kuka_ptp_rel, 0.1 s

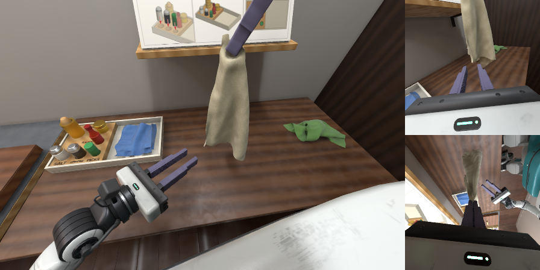R joints 151 52 -117 99 139 -83 169, 415 -181 1207, 17 41 -90, -83 54 9, 2. L joints 5 31 -40 135 -141 36 -9, 371 -60 948, 46 -87 -19, -88 -47 0, 31. Torso joints 336. Base. Head -19 49. Camera 144 -25 1302, 62 -21 -75, -32 -95 0

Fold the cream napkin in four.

R: GRIP(0.3)
L: PTP_REL {A1 0.36, A2 -1.27, A3 -0.62, A4 -0.91, A5 -0.80, A6 -0.03, A7 -0.45}
L: GRIP(27.0)
